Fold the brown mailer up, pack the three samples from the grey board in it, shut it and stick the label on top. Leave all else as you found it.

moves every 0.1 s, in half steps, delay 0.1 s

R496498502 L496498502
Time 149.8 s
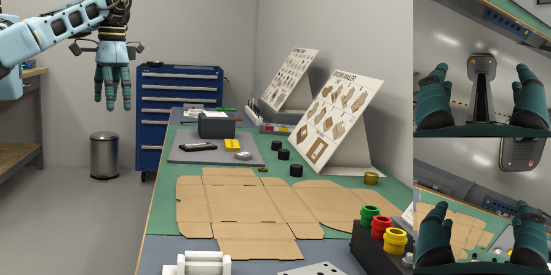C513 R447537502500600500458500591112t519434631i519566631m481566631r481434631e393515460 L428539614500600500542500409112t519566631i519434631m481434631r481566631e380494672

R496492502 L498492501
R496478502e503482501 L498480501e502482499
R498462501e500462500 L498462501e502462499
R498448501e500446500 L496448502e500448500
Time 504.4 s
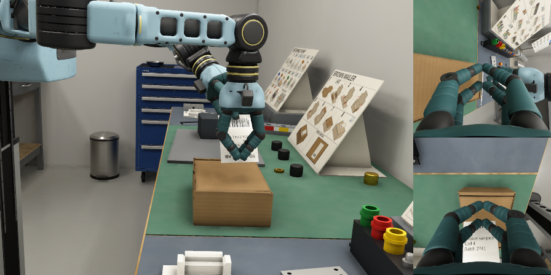C513 R517552457502600500400502495000t519495631i519508630m481506630r481493630e442494435 L519539487553558438503426433000t519507631i519493630m481494631r481507630e461496591

R485498485 L487498485500502500500
R485498483 L485498483
hold
R494498498500502500500
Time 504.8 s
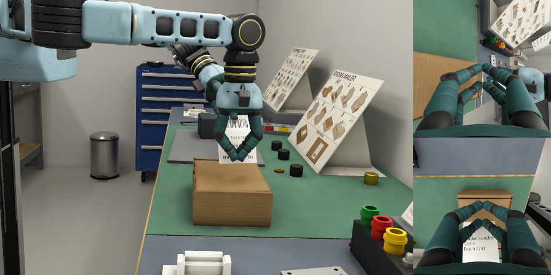C513 R516552455502600500400502496000t519495631i519508630m481506630r481493630e441494433 L518539484552558437502426433000t519507631i519493630m481494631r481507630e461496590

hold
hold
hold
hold
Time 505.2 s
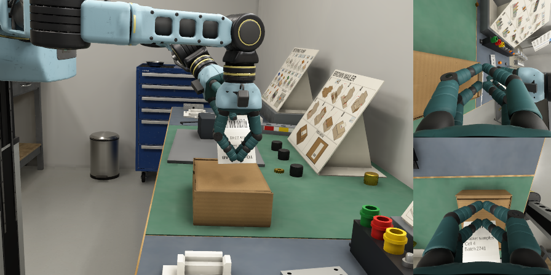C513 R515552455502600500400502497000t519495631i519508630m481506630r481493630e440494433 L518539484552558437502426433000t519507631i519493630m481494631r481507630e460496589

hold
L496498504
hold
L498498506
hold
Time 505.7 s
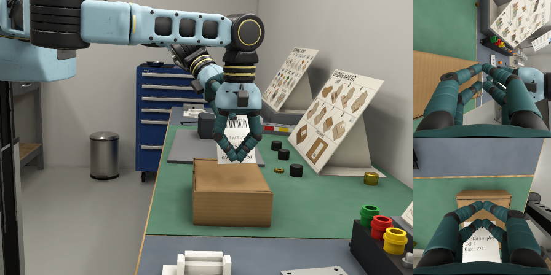C513 R515552455502600500400502497000t519495631i519508630m481506630r481493630e440494433 L518539484552558437502426433000t519507631i519493630m481494631r481507630e461496590

hold
hold
L496520500
L494544498
L494560498
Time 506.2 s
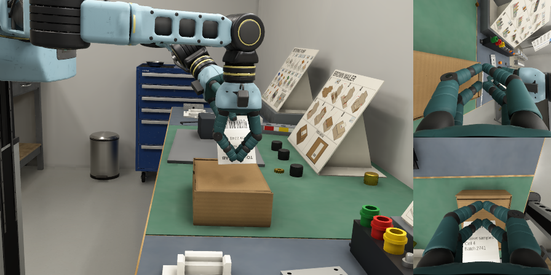C513 R515552455502600500400502497000t519495631i519508630m481506630r481493630e440494433 L518540484552558437502426433000t519507631i519493630m481494631r481507630e461496590

R498502504 L494564504
R497514522 L495558512
R494530540 L495554520
R493542556 L497548524
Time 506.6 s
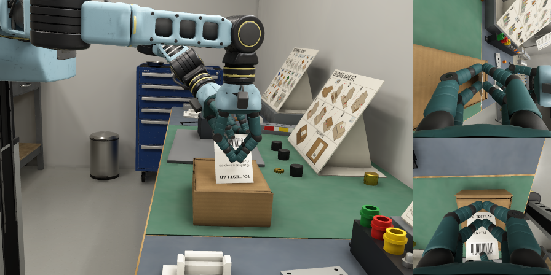C513 R515554457502600500400502497000t519495631i519508630m481506630r481493630e441495434 L517551485552558437502426433000t519507631i519493630m481494631r481507630e459503589

R493548564 L497544524
R495550562 L495544520
R495548556 L495542518
R494542542 L495530514
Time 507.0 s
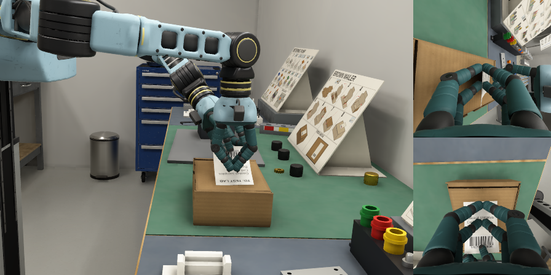C513 R515561466502600500400502497000t519495631i519508630m481506630r481493630e443497435 L517557488552558437502426433000t519507631i519493630m481494631r481507630e459506591

R495536528
R495530514
R498526508 L496500502t500498499
Lt500501500i500499500m500501499r500500499
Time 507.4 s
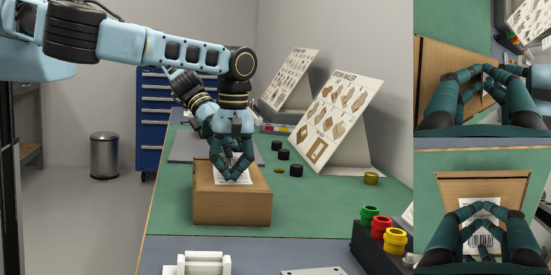C513 R514567470503600500400503497000t519495631i519508630m481506630r481493630e444500437 L517561489552558437502426433000t519507631i519493630m481493631r481507630e459509591

R498512502 Lt500506500i500494500m500495499r500506500
Rm500497499 Lt500510500i500490501m500492499r500510501
Rt500505497i500491496m500492496r500507497 Li500491501m500493499
Rt500513493i500480489m500480489r500519490 Lm500495499r500506501
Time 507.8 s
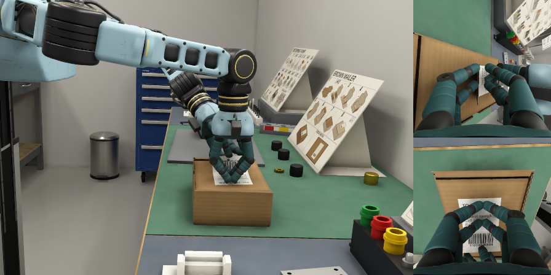C513 R514567470503600500400503497000t519495630i519508630m481506630r481494629e445500437 L517561488552558437502426433014t519515631i519485631m481483632r481515631e459509591

Rt500519488i500470481m500471481r500528482 L500498504
Rt500519489m500472482
hold
Lm500502498
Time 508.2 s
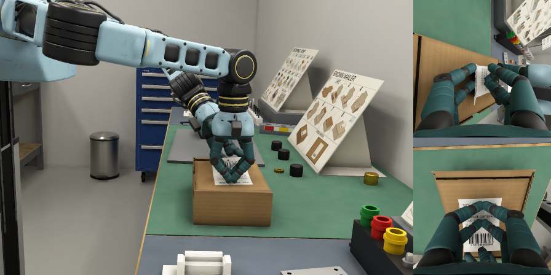C513 R515567470503600501400503497000t519497629i519506630m481504629r481495629e445500437 L517561489552558437502426433018t519517631i519483631m481480631r481517631e459509591

Rr500528483
Rt500519490i500471482m500472483 Lm500503499
hold
Rt500519489m500472482
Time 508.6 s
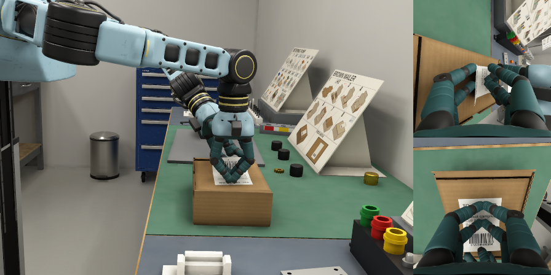C513 R515567470503600501400503497000t519497630i519507630m481504630r481495629e445500437 L517561489552558437502426433018t519517631i519483631m481481631r481517631e459509591

Rt500518489i500471481r500527482 Lm500503499
Rt500512493i500479488m500480488r500520489
Rt500506497i500488494m500490495r500511495
Rt500499500i500498499m500499500r500501500 Lm500502500
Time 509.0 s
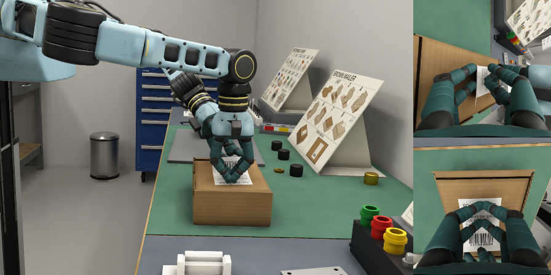C513 R515567470503600501400503497000t519497630i519507630m481504630r481494629e445500437 L517561489552558437502426433018t519517631i519483631m481482631r481517631e459509591

Rt500504498i500493496m500494497r500506497 Lm500502500
Rt500512493i500481489m500482489r500518490 L497498512m500502500
Rt500519488i500471481m500472481r500528482 L497498528
L496498544
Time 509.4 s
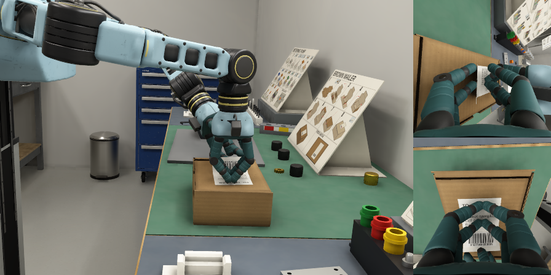C513 R515567470503600501400503497000t519496630i519507630m481505629r481494629e445500437 L517561489552558437502426433018t519517631i519483631m481482631r481517631e459509591

L495496556e512492553
Rt500518490i500471482 L495494562t500503500i500497500m500497500r500503500
L495488568
R496498500r500528483 L497478574t500506500i500494500m500493500r500506500
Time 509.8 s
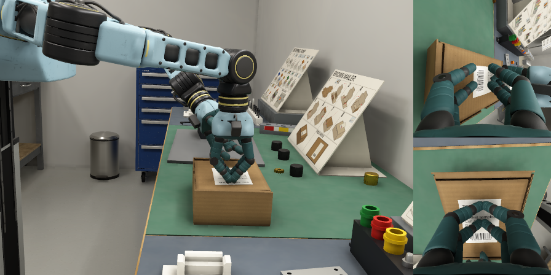C513 R515568470503600500400503497000t519497629i519506630m481504629r481495629e445500437 L517560499552558437502426433022t519519631i519481631m481482631r481519631e461508602

R496486500t500519489m500472482 L496470582
R498480510 L496464586t500507500i500493500m500492500r500507500
R497480524t500513493i500479488m500479488r500520488 L494462590e496466588
R496486540t500507497i500488494m500489494r500511494 L492460590t500507500i500492500m500492500r500508500e492460586
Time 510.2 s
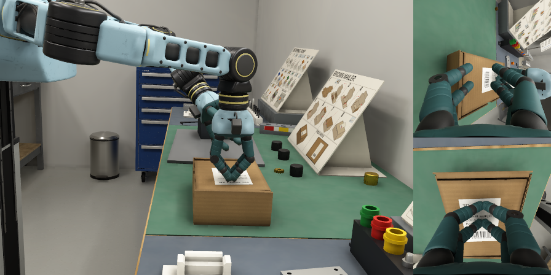C513 R515566470502600500400502497000t519497629i519506630m481505630r481495630e444500437 L517556510552558437502426433034t519525631i519475631m481475631r481525631e461506613

R496492550t500501500i500498499m500498499r500501499 L492460592
R496504546t500500499m500498499 L492468576i500496500r500504500
R497518530t500500499m500498499 L496478550
R497526514
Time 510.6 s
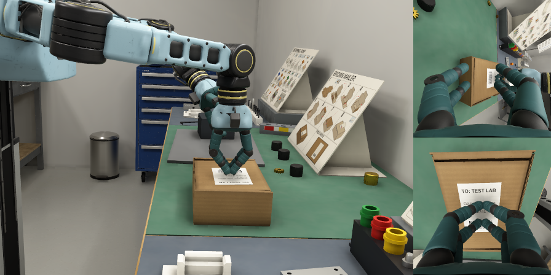C513 R514565477502600500400502497000t519495630i519508631m481506630r481493630e447499439 L516550523552558437502426433045t519531631i519469631m481469631r481531631e459500626

hold
hold
hold
R498500500
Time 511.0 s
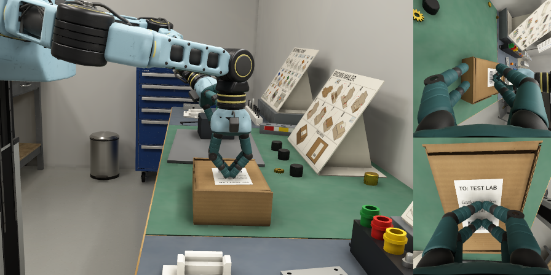C513 R514567478503600500400503497000t519494630i519507630m481506630r481493630e447500440 L515549525552558437502426433045t519531631i519469631m481469631r481531631e459499629

R498486500
R498480508
R497480518t500502500
R495486530
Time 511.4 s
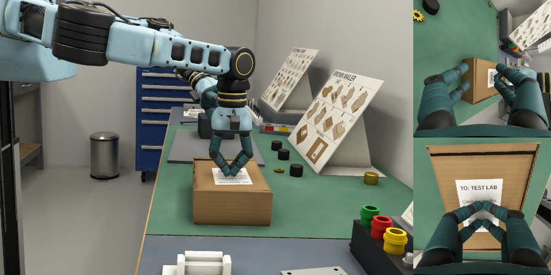C513 R514566479502600500400502497000t519494630i519507630m481506630r481493630e447500440 L516549525552558437502426433046t519531631i519469631m481469631r481531631e459499629

R496492536
R496504534t500502499
R499520522
R497526512
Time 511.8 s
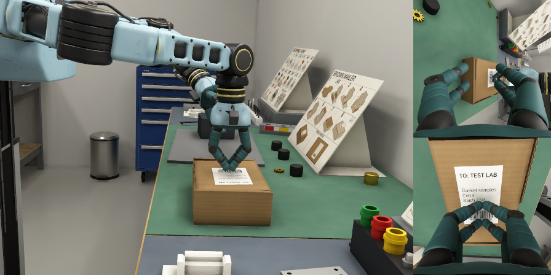C513 R514566484502600500400502497000t519495630i519508630m481506630r481493630e449500442 L516549525552558437502426433046t519531631i519469631m481469631r481531631e459499629

R498520504
hold
Rt500509496i500486493m500486493r500514493
R498498502t500517491i500476485m500476485r500524485
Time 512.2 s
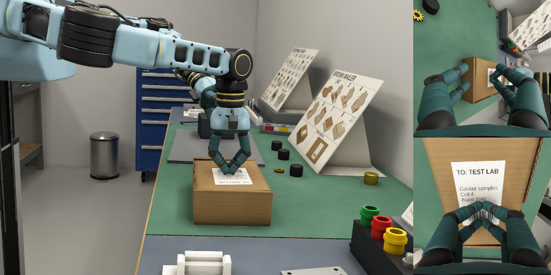C513 R514567484503600500400503497000t519494630i519507630m481506630r481493630e449501442 L515549525552558437502426433046t519531631i519469631m481469631r481531631e459499629

R498480502t500520489i500472482m500472482r500528482
R498458498t500517490i500474484m500475484r500525484
R498436490t500506496i500486493m500488493r500513493
R497418480t500488501i500507500m500509500r500492500
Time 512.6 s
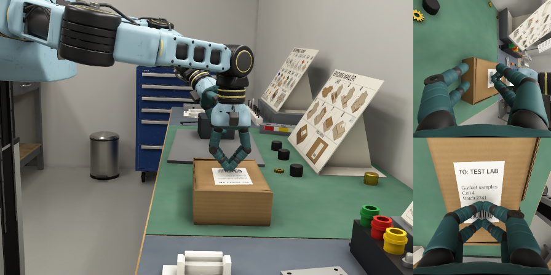C513 R514563484502600500400502497000t519496629i519507630m481505629r481494629e449500441 L516549525552558437502426433046t519531631i519469631m481469631r481531631e459499629

R497404472t500481502i500516502m500518502r500483502
R498394464t500486502i500514502m500514502r500486502e487458483
R498390460500500500500t500482501i500520502m500520502r500480502
R498406466i500514500m500514500
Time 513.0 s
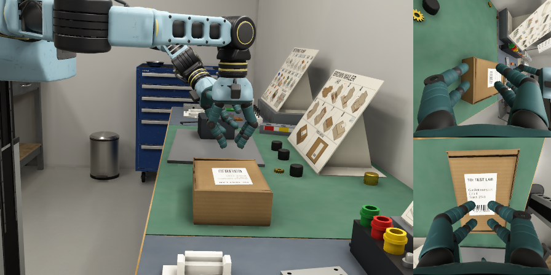C513 R514550479503600500400503497023t519480631i519519631m481519631r481481631e447496439 L516549525552558437502426433046t519531631i519469631m481469631r481531631e459499629

R497438478r500490500
hold
Rm500502500
hold
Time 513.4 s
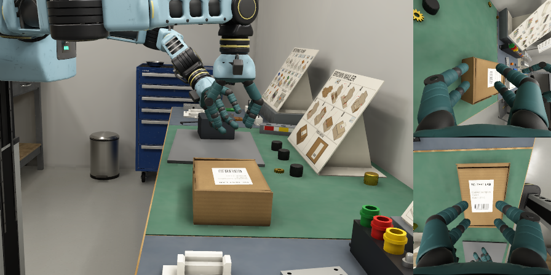C513 R514540475503600500400503497046t519469631i519531631m481531631r481469631e446491438 L516549525552558437502426433046t519531631i519469631m481469631r481531631e459499629

hold
hold
hold
R498498504
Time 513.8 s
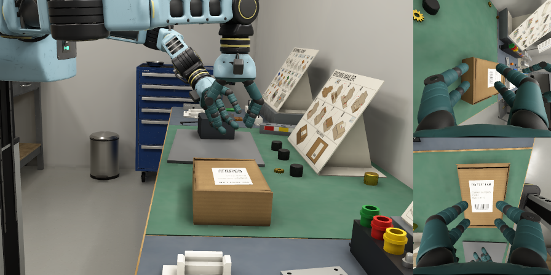C513 R514540475503600500400503497046t519469631i519531631m481531631r481469631e446491438 L516549525552558437502426433046t519531631i519469631m481469631r481531631e459499629

hold
hold
R498498504
hold
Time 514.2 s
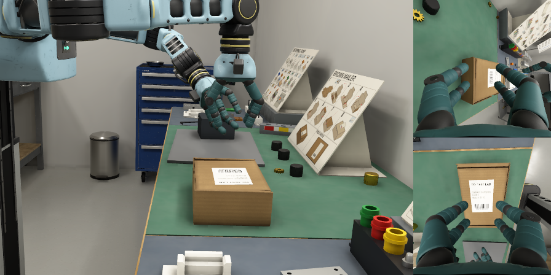C513 R514540476503600500400503497046t519469631i519531631m481531631r481469631e446491438 L516549525552558437502426433046t519531631i519469631m481469631r481531631e459499629

hold
hold
hold
hold
hold
R498498502
done
